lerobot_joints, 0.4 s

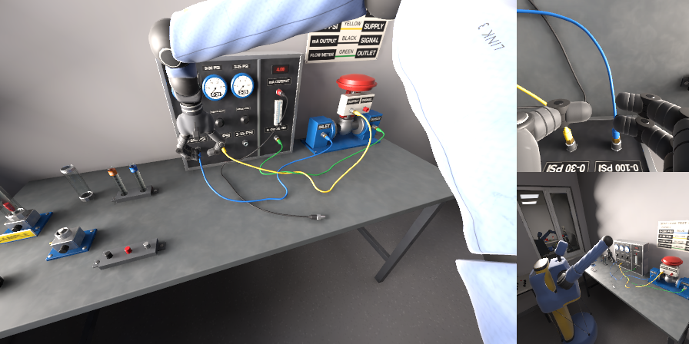R joints 124 5 -109 96 -70 20 83, 753 159 157, 19 2 -98, -14 99 -1, 26, tips 0 -25 158, 15 24 160, -15 23 160. Torso joints 557. Base. Head -3 36. Camera 143 -6 524, 81 -4 -59, -5 -100 0
{"j1.pos": 123.5, "j2.pos": 5.0, "j3.pos": -109.0, "j4.pos": 95.8, "j5.pos": -70.0, "j6.pos": 20.2, "j7.pos": 83.0, "grip.pos": 17, "thumb_x.pos": 0.0, "thumb_y.pos": -24.6, "thumb_z.pos": 158.3, "index_x.pos": 15.2, "index_y.pos": 23.8, "index_z.pos": 160.0, "middle_x.pos": -15.2, "middle_y.pos": 23.3, "middle_z.pos": 160.3, "t1.pos": 556.6, "forward.pos": 0.0, "left.pos": 0.0, "turn_left.pos": 0.0, "pan.pos": -2.9, "tilt.pos": 36.0}

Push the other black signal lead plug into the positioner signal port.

{"j1.pos": 126.7, "j2.pos": 10.7, "j3.pos": -111.3, "j4.pos": 106.0, "j5.pos": -70.3, "j6.pos": 19.7, "j7.pos": 103.6, "grip.pos": 17, "thumb_x.pos": 0.0, "thumb_y.pos": -24.5, "thumb_z.pos": 158.4, "index_x.pos": 15.2, "index_y.pos": 24.3, "index_z.pos": 160.1, "middle_x.pos": -15.2, "middle_y.pos": 24.1, "middle_z.pos": 159.5, "t1.pos": 556.0, "forward.pos": 0.0, "left.pos": 0.0, "turn_left.pos": 0.0, "pan.pos": -2.8, "tilt.pos": 36.0}
